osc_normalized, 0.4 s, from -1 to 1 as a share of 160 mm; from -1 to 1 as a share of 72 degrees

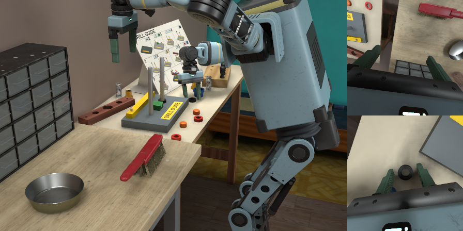R 396 -218 17, -18 19 -96, 72 70 0, 54. L 408 438 404, 0 0 -100, 0 100 0, 110. Base. Camera -208 1657 786, 32 -86 -40, -94 -35 0

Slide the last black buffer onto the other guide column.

[0.000, 0.000, 0.000, 0.000, 0.000, 0.000, 0.12, 0.000, 0.000, 0.000, 0.000, 0.000, 0.000, -1.00, 0.000, 0.000, 0.000]
